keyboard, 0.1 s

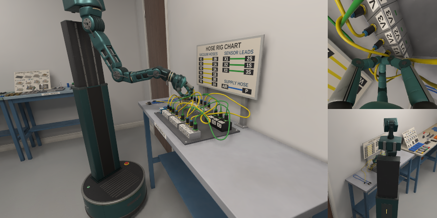R 152 233 1029, 63 73 27, -65 31 69, 2, tips 0 -10 151, 5 3 149, -10 6 151. Base. Camera 1230, -2 30 95, 100 6 0

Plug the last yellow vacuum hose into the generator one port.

> x2
